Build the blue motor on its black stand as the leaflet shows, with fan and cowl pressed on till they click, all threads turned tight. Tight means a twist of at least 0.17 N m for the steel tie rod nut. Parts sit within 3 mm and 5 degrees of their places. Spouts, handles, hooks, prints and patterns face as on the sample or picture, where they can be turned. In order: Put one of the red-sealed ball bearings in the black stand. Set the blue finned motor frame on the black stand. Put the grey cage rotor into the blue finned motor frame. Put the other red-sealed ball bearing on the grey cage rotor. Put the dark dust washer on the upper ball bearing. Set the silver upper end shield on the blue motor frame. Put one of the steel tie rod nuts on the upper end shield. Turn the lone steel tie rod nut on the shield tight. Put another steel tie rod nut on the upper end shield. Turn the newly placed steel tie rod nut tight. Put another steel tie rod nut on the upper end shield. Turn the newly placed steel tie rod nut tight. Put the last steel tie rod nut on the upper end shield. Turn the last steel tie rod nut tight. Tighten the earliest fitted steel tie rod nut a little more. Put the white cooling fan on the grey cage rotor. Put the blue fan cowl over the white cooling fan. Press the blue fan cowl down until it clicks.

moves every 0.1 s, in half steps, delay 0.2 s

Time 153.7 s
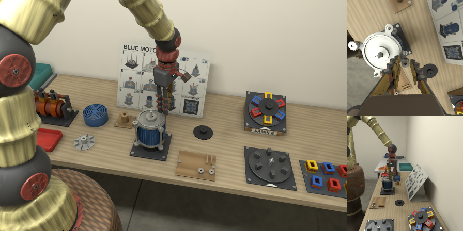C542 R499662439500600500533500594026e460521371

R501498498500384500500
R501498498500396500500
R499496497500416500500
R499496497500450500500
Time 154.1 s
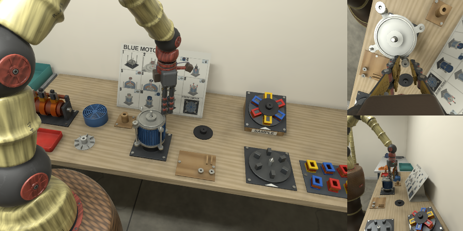C542 R499661439500600500462500593026e460521371

hold
hold
R502498496502500501489
hold
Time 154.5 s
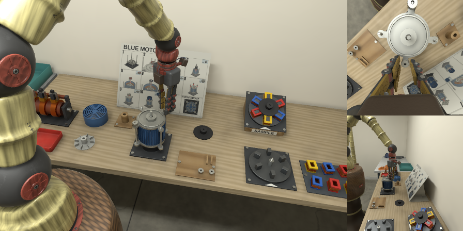C542 R499661439500600500429500570026e460522371

hold
R499496497
hold
hold
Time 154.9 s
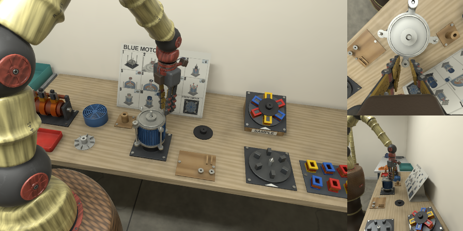C542 R500662439499600500429499570025e460521371

hold
hold
R502496496500506500500
R502496496500532500500
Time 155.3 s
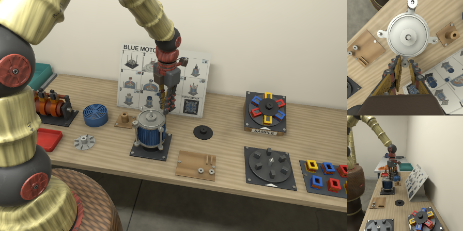C542 R499662439499600500429499570019e460521371

R502496496500562500500
R502496496500592500500
R502496496500608500500
R502496496500618500500
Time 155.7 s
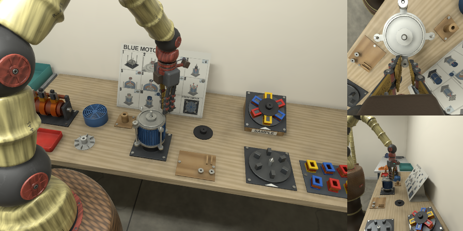C542 R499662439500600500452499588019e460521371

R500496496500620500500
R500496496500620500500
R501496494499618502500
R501496494499618502500
